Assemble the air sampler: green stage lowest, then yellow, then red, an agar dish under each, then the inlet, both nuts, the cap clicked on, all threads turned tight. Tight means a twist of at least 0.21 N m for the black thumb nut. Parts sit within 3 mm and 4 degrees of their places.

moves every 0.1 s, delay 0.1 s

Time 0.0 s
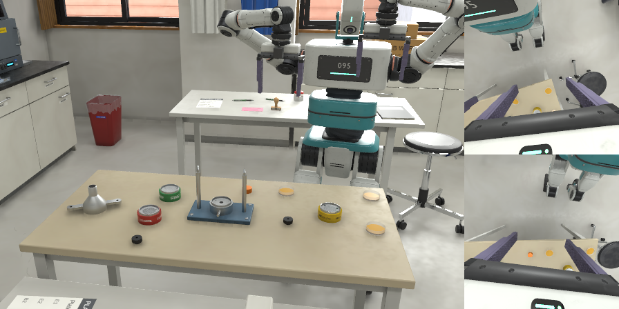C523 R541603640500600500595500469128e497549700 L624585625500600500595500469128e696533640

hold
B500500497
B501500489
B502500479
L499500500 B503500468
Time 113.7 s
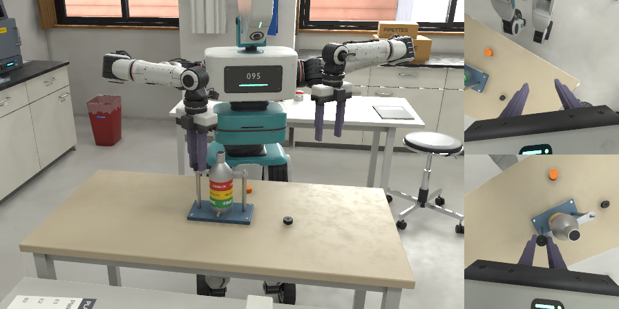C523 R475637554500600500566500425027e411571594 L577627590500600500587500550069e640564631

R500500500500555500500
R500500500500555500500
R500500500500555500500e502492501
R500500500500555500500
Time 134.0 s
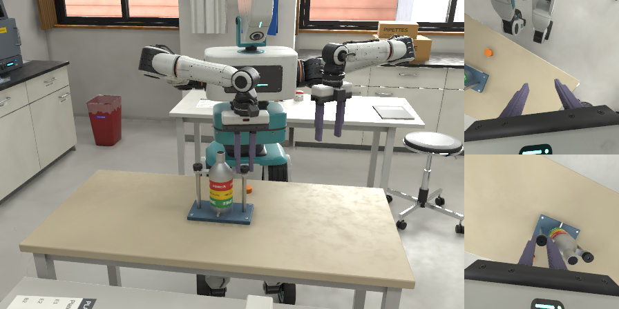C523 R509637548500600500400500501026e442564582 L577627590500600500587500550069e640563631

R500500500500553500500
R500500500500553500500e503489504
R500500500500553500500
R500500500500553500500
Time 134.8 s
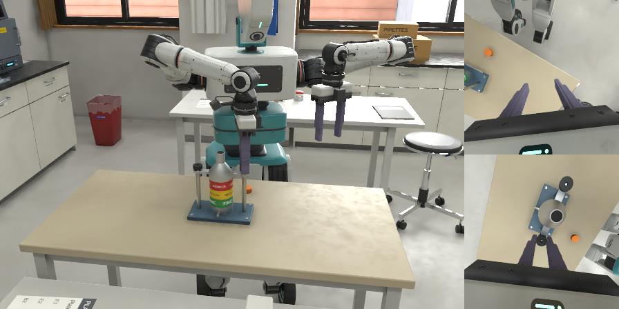C523 R509637548500600500498500600026e445557585 L577627590500600500587500550069e640564631

R500500500500511500500
hold
hold
R500500500500500500510
R500500500500500500508
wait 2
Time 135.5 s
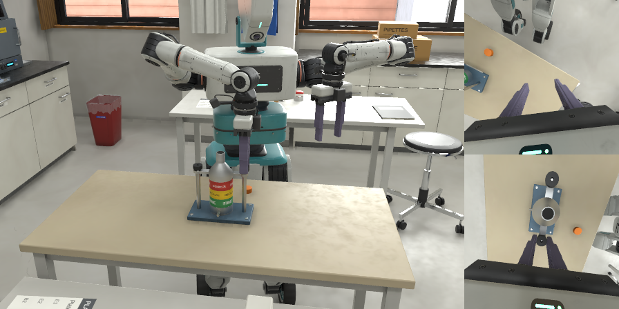C523 R509637548500600500513500599026e445555586 L577627590500600500587500550069e640564631

hold
hold
R500500500500498500500
R500500500500488500500
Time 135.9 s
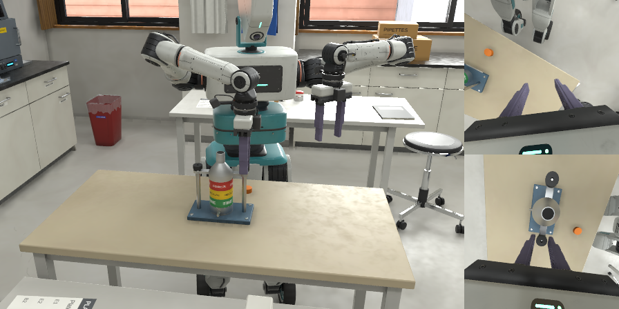C523 R509637548500600500513500599034e445555586 L577627590500600500587500550069e640564631

R500500500500475500500
R500500500499462500500
R500500500499452500500
R500501500500448500500
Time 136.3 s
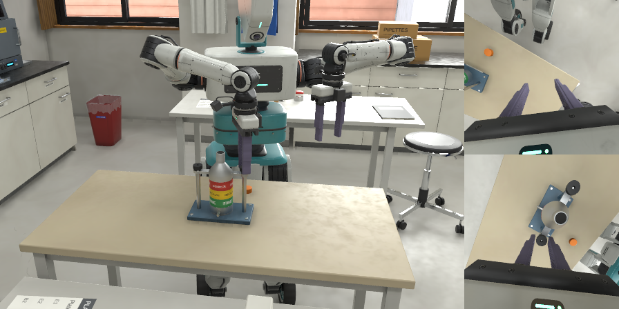C523 R509637549500600500469500595034e444557585 L577627590500600500587500550069e640564631

R500500499500448500500e499507497
R500500500500447500500
R500500500500447500500
R500501500500447500500
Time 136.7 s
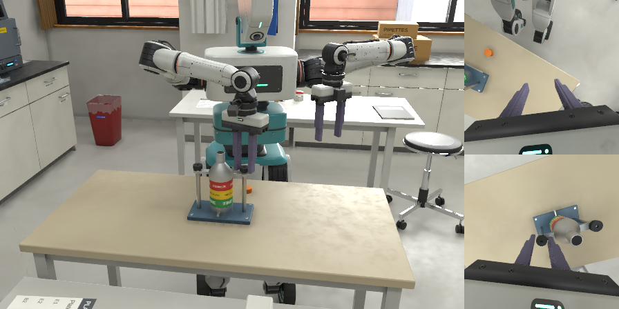C523 R509637548500600500411500545034e443561583 L577627590500600500587500550069e640564631

R500500500500447500500
R500500500500447500500
R500500500499447500500
R500500500500447500500e498505499
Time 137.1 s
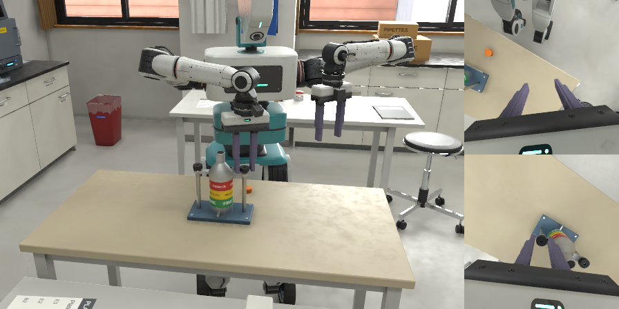C523 R509637548500600500405500468034e442565582 L577627590500600500587500550069e640564631

R500500500500448500500
R501500500500448500500
R500500500500447500500
R499500500500447500500
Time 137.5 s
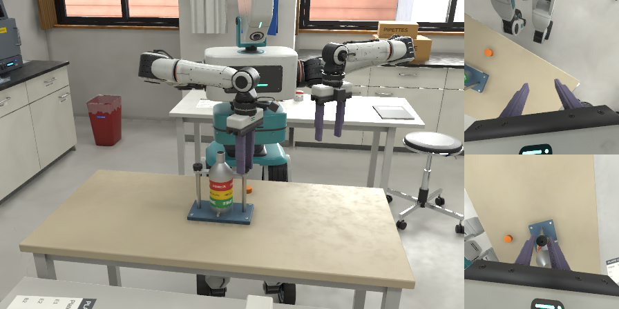C523 R509637548500600500457500410034e442568581 L577627590500600500587500550069e640564631

R500500500500447500500
R500500500500447500500e500504499
R500500500500447500500
R500500500500447500500
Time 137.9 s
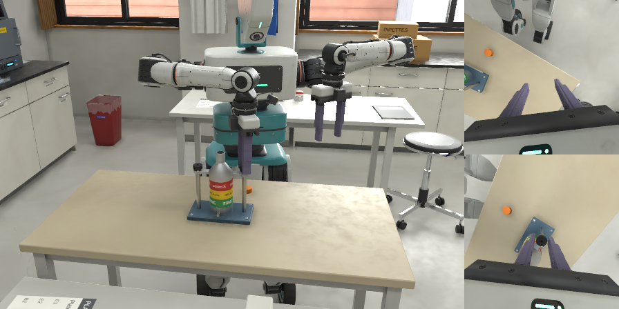C523 R509637548500600500534500406034e441571581 L577627590500600500587500550069e640564631

R500501500500447500500
R500501500500447500500
R500500500500447500500
R500500500500448501500e500501500
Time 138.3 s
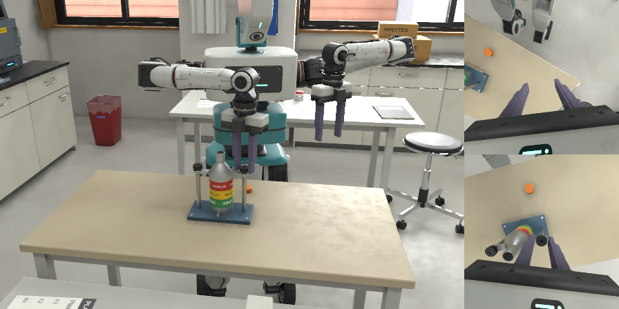C523 R509637548501600500591499459034e441574580 L577627590500600500587500550069e640564631

R500500500500448501500
R501499500500447500500
R500500500500448500500
R499500500500457500500
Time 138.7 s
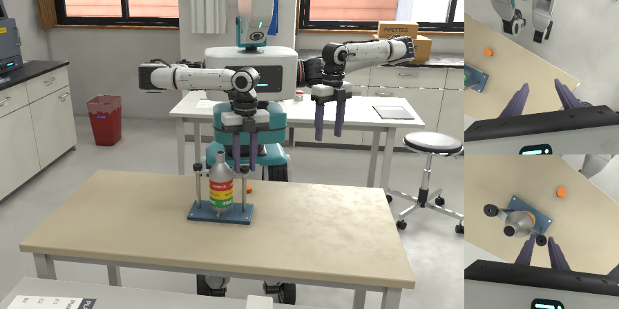C523 R509637548500600500593500536034e441575580 L577627590500600500587500550069e640563631

R500500500500468500500
R500500500500483500500
R501500500500494500500
hold
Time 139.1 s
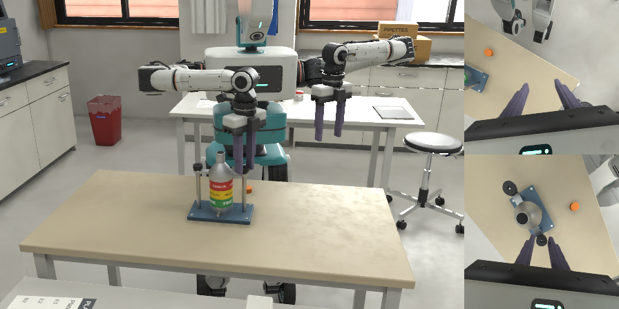C523 R509637548500600500572500569034e441577579 L577627590500600500587500550069e640564631

R500500500500500500479
hold
hold
hold
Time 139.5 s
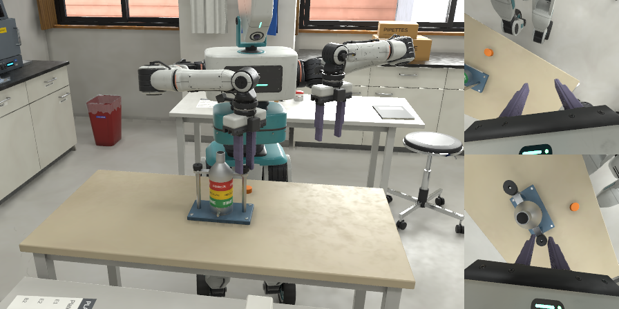C523 R509637548500600500572500570027e441577579 L577627590500600500587500550069e640564631

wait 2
R500500500500502500500
R500500500500513500500
R500500500500525500500
R500500500500538500500
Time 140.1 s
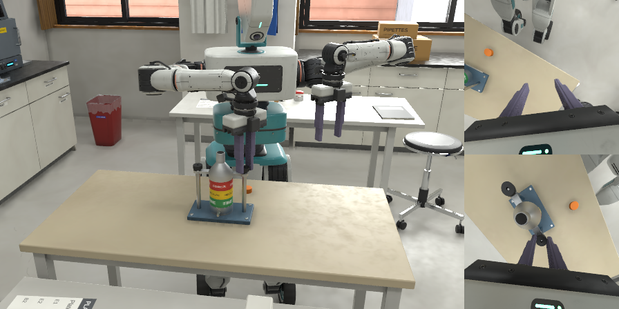C523 R509637548500600500577500564027e441577579 L577627590500600500587500550069e640564631

R500500500500548500500e501493501
R500500500500552500500
R500500500500553500500
R500500500500553500500
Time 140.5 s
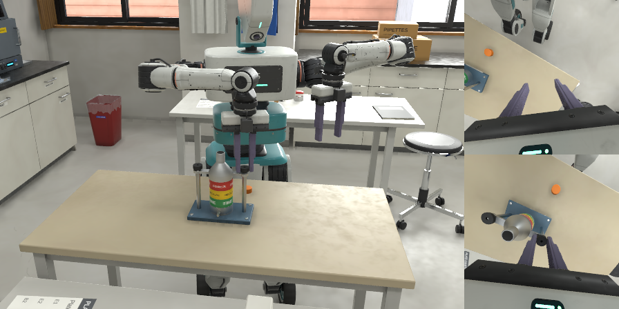C523 R509637548500600500600500503027e441574580 L577627590500600500587500550069e640564631

R500500500500553500500
R500500500500553500500
R500500500500553500500e501493501
R500500500500553500500
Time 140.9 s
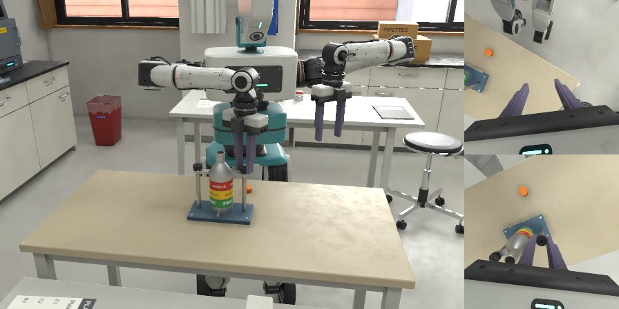C523 R509637548500600500572500430027e441573580 L577627590500600500587500550069e640564631

R500500500500553500500
R500500500500553500500
R500500500500553500500
R500500500500553500500e502492502
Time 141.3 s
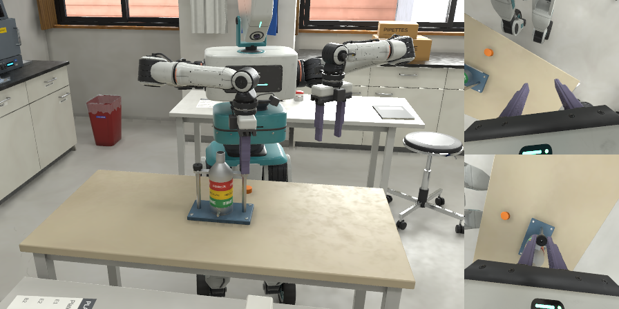C523 R509637548500600500500500400027e441570581 L577627590500600500587500550069e640563631

R500500500500553500500
R500500500500553500500
R500500500500553500500
R500500500500553500500e501491503
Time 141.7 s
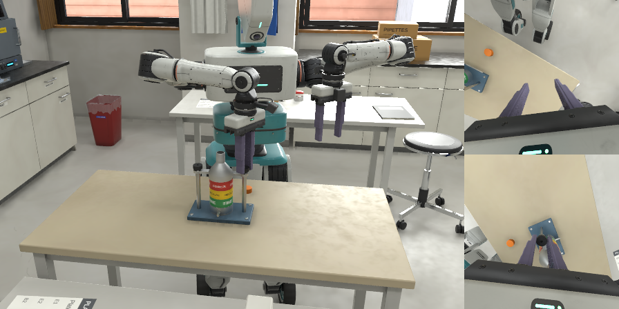C523 R509637548500600500429500430027e442567581 L577627590500600500587500550069e640564631

R500500500500553500500
R500500500500553500500
R500500500500553500500
R500500500500553500500
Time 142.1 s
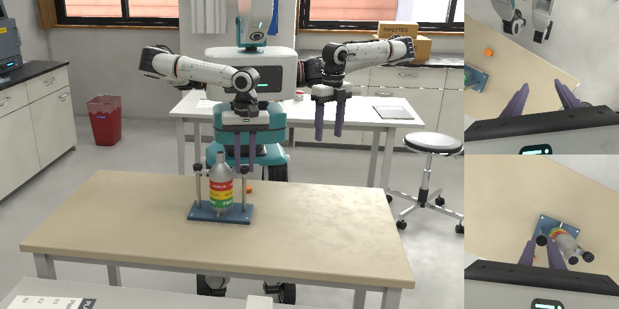C523 R509637548500600500400500502027e443564582 L577627590500600500587500550069e640564631

R500500500500553500500
R500500500500553500500e503489504
R500500500500553500500
R500500500500553500500
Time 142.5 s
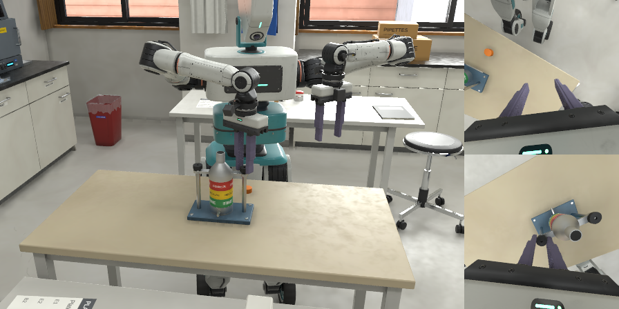C523 R509637548500600500432500573027e444560584 L577627590500600500587500550069e640564631

R500500500500551500500
R500500500500543500500
R500500500500532500500
R500500500500518500500
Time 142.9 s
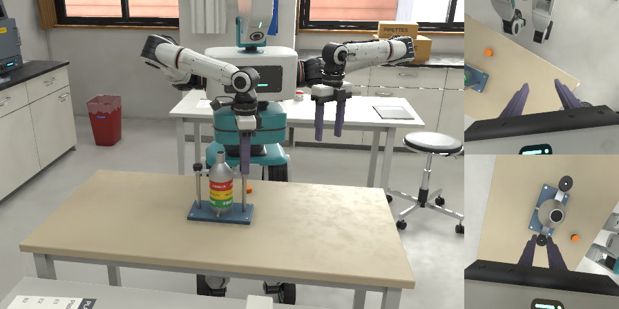C523 R509637548500600500498500600027e445557585 L577627590500600500587500550069e640564631

hold
hold
R500500500500500500510
R500500500500500500508
hold
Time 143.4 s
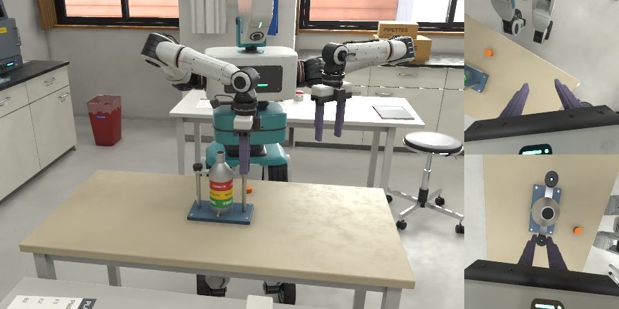C523 R509637548500600500514500599027e445556585 L577627590500600500587500550069e640564631

hold
R500500500500498500500
R500500500500488500500
R500500500500475500500
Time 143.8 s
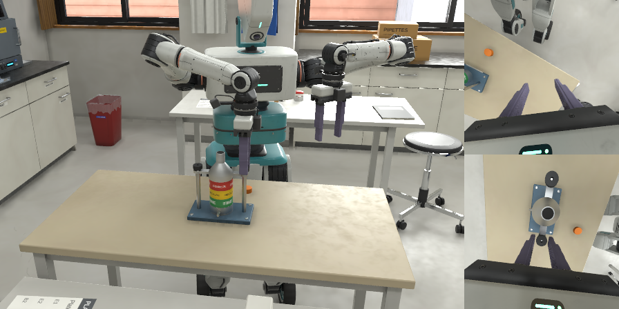C523 R509637548500600500513500599035e445556585 L577627590500600500587500550069e640564631

R500500500499462500500
R500500500500452500500
R499501500500448500500
R500500499500447500500
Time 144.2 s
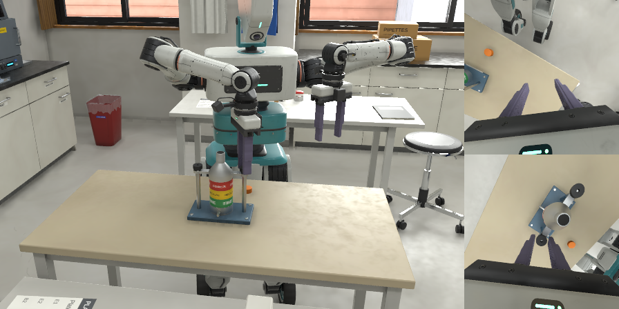C523 R509637549500600500461500592035e444559584 L577627590500600500587500550069e640564631

R500500500500447500500e498506498
R500500500500447500500
R500500501500447500500
R500500500500447500500
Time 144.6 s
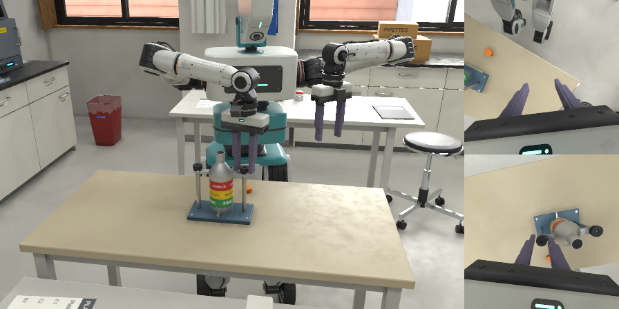C523 R509637548500600500407500537035e443562583 L577627590500600500587500550069e640564631

R500501500500447500500
R500500500500447500500
R500500500500447500500
R500500499500447500500e499504499
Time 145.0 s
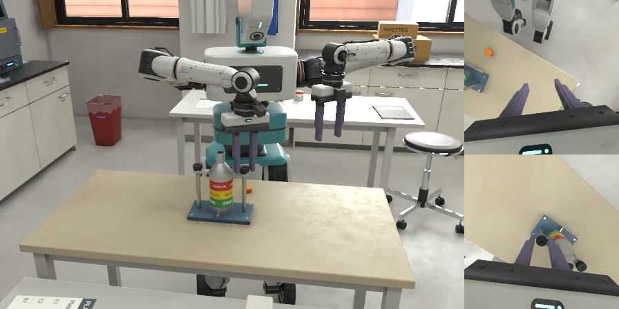C523 R509637549500600500409500459035e442567582 L577627590500600500587500550069e640564631

R500500500500447499500
R500500500500447500500
R500500500500447500500
R501500500500447500500
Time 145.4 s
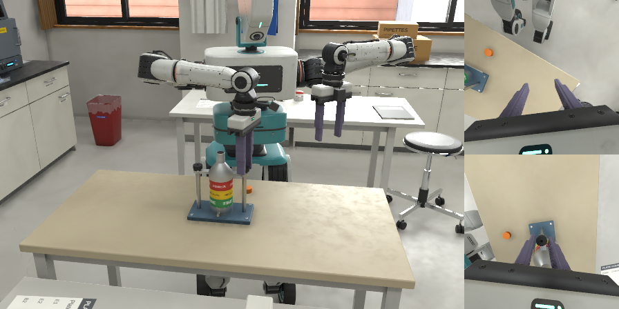C523 R509637548500600500466500406035e441569581 L577627590500600500587500550069e640564631

R500500500500447500500
R500500500500447500500
R500500500500447500500
R500501500500447500500e501502499
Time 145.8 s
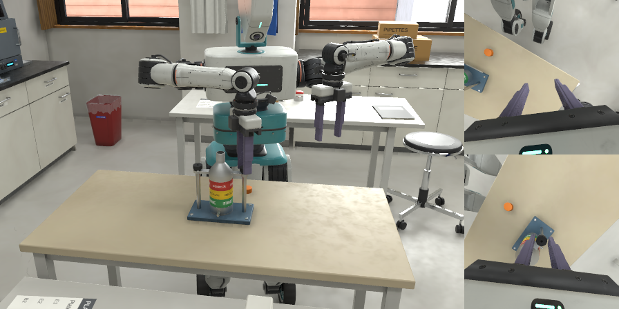C523 R509637548500600500544500410035e441572580 L577627590500600500587500550069e640564631

R500500500500447500500
R500500500500447500500
R500500500500447500500
R500500500500448500500
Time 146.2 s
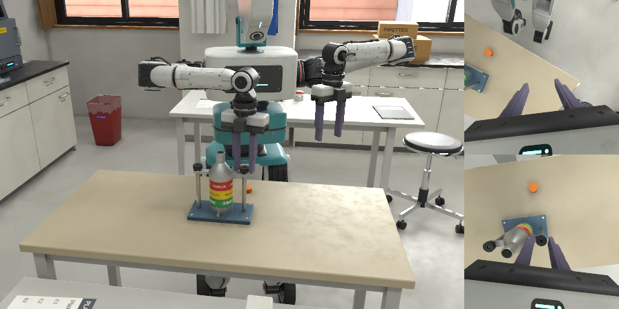C523 R509637548500600500595500469035e441574580 L577627590500600500587500550069e640563631

R500500500500448501500
R500500500500449501500
R500500500500457500500
R500500500500467500500
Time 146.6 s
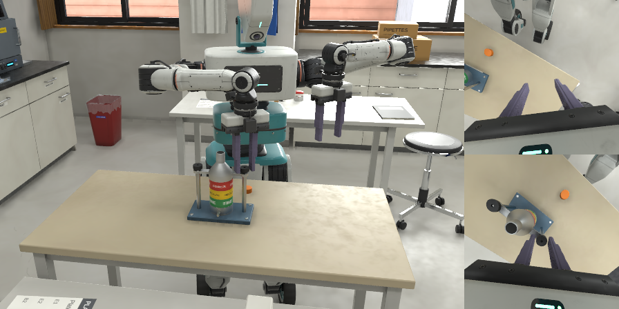C523 R509637548500600500590500544035e441576579 L577627590500600500587500550069e640563631

R500500500500482500500
hold
hold
R500500500500500500478
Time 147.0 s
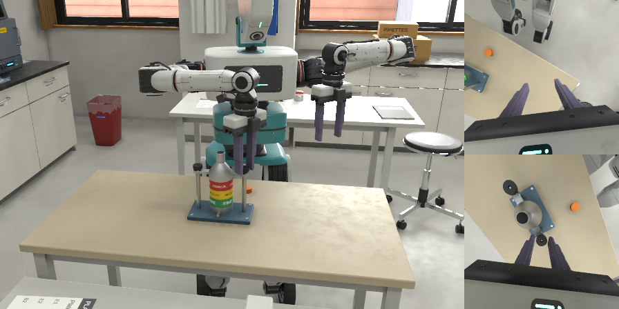C523 R509637548500600500572500570035e441577579 L577627590500600500587500550069e640563631

hold
hold
hold
hold
hold
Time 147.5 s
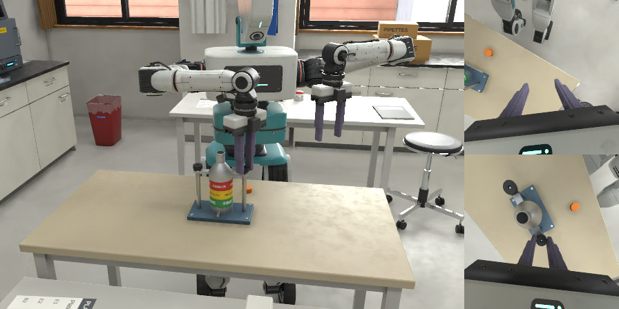C523 R509637548500600500572500570027e441577579 L577627590500600500587500550069e640563631

R500500500500502500500
R500500500500512500500
R500500500500525500500e500495501
R500500500500538500500
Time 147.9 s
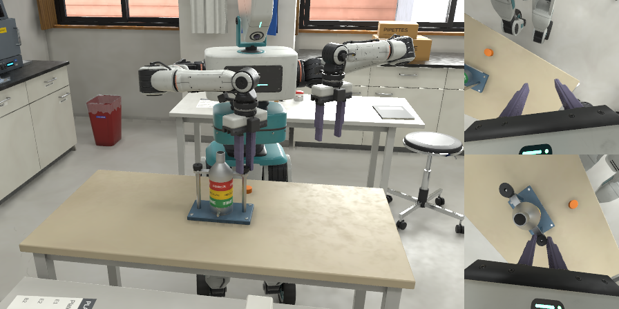C523 R509637548500600500580500560027e441577579 L577627590500600500587500550069e640563631

R500500501500548500500
R500500501500552500500
R500500501500553500500
R500500501500553500500
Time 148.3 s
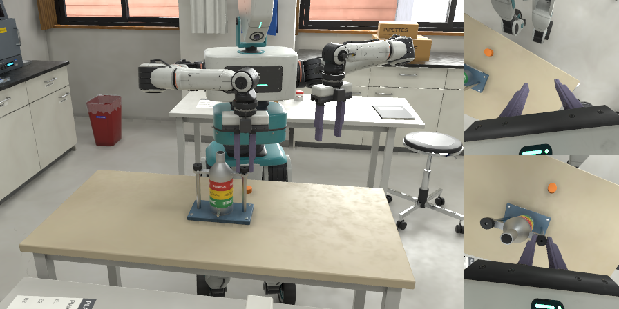C523 R509637548500600500600500493027e441575580 L577627590500600500587500550069e640564631

R500500501500553500500e501493501
R500500501500553500500
R500500500500553500500
R500500500500553500500
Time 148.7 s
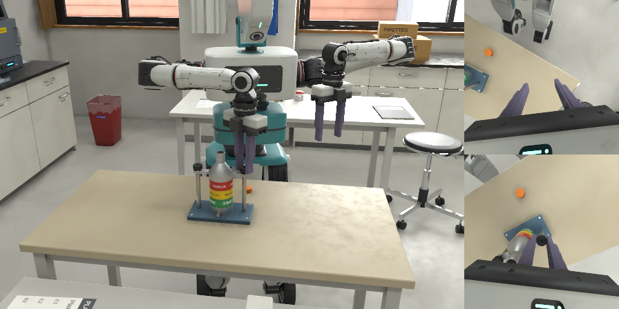C523 R509637548500600500565500424027e441573580 L577627590500600500587500550069e640564631

R501500500500553500500
R501500500500553500500e501492502
R501500500500553500500
R500500500500553500500
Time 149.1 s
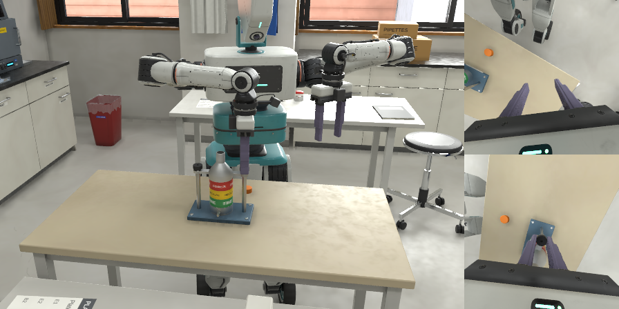C523 R509637548500600500491500400027e441570581 L577627590500600500587500550069e640564631

R500500500500553500500
R501500500500553500500
R501500500500553500500
R500500500500553500500e501491503
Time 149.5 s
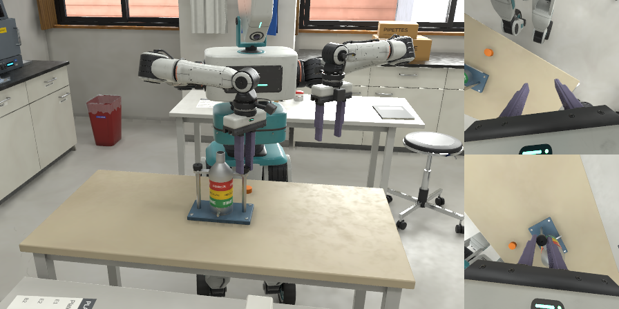C523 R509637549500600500422500437027e442568581 L577627590500600500587500550069e640564631

R500500500500553500500
R500500500500553500500
R500500500500553500500
R500500500500553500500
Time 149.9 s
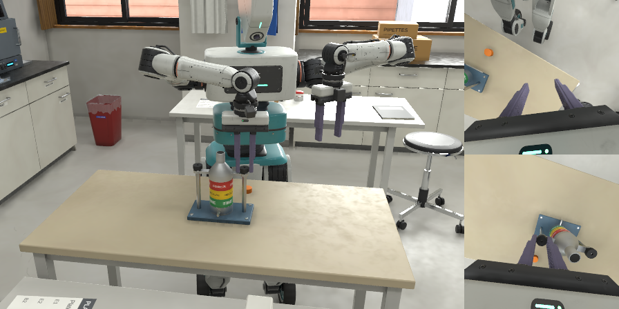C523 R509637549500600500401500512027e442565582 L577627590500600500587500550069e640564631

R500500500500553500500
R500500500500553500500e503488504
R500500500500553500500
R500500500500553500500
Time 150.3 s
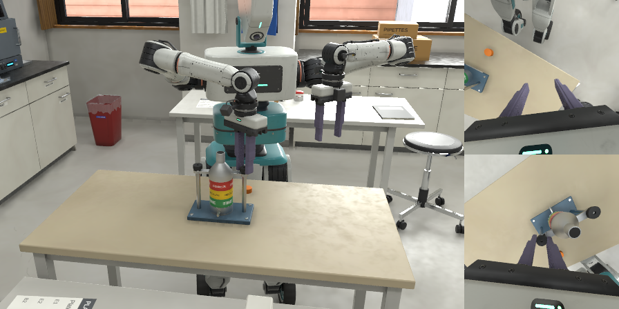C523 R509637549500600500439500579027e443561584 L577627590500600500587500550069e640564631

R500500500500551500500
R500500500500543500500
R500500500500532500500
R500500500500518500500
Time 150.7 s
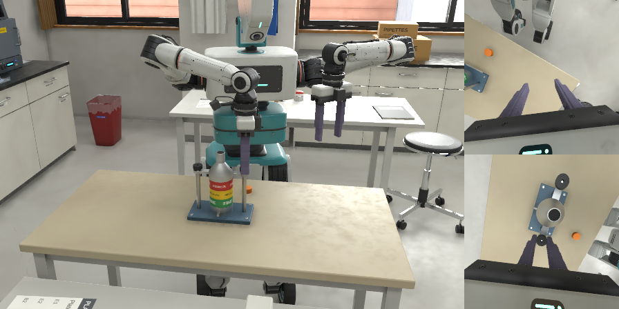C523 R509637548500600500504500600027e445557585 L577627590500600500587500550069e640564631

hold
hold
R499500500500500500510
R499500500500500500508
hold
